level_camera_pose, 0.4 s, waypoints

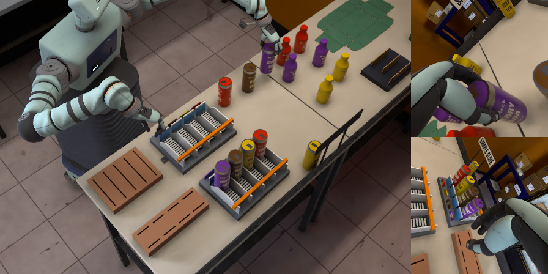R -165 1209 859, 0 100 0, 99 0 -17, 17, tips 10 25 104, 18 54 106, 3 55 105. L 255 1342 1337, -1 100 0, -79 0 62, 44, tips 13 -10 105, 20 -66 106, 5 -66 105. Base. Camera 1511, 0 82 57, 100 0 0
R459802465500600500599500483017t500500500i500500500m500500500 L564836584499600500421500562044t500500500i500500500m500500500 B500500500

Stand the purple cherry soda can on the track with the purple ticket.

Rt501499500m500500499 L563811584499600500421500562029t501479497i499510499m500511497
